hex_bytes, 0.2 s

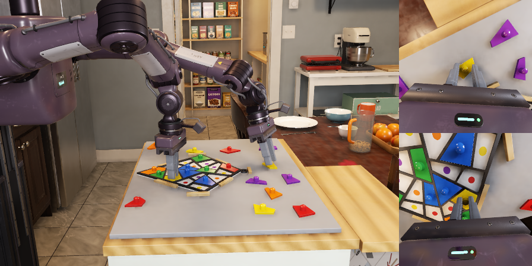R -85 411 1001, 0 100 0, -31 0 -95, 13. L 208 409 1091, 26 95 -15, -49 0 -87, 27. Base. Camera 443, -1 28 96, 100 2 0

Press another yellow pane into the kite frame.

80C7FA79A800800800BEE80A7FB819800800800FFA800800800
